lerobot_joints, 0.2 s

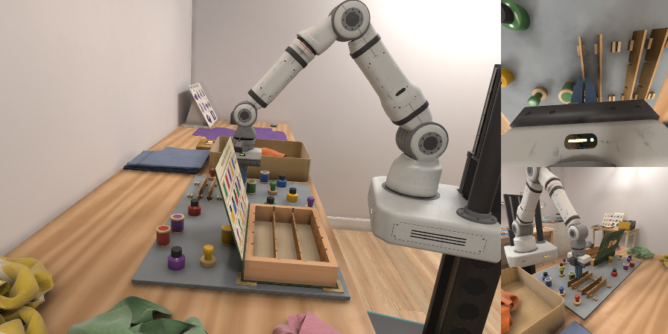R joints -15 35 106 1 38 -89, 563 137 37, 0 1 -100, 97 24 0, 2. Torso joints 452. Camera 286 1101 402, 24 -93 -29, -96 -27 7
{"j1.pos": -15.0, "j2.pos": 35.3, "j3.pos": 106.3, "j4.pos": 0.9, "j5.pos": 38.4, "j6.pos": -89.3, "grip.pos": 2, "t1.pos": 452.0}

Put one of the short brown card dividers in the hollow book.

{"j1.pos": -15.0, "j2.pos": 34.6, "j3.pos": 106.2, "j4.pos": 0.9, "j5.pos": 39.2, "j6.pos": -89.3, "grip.pos": 0, "t1.pos": 452.1}
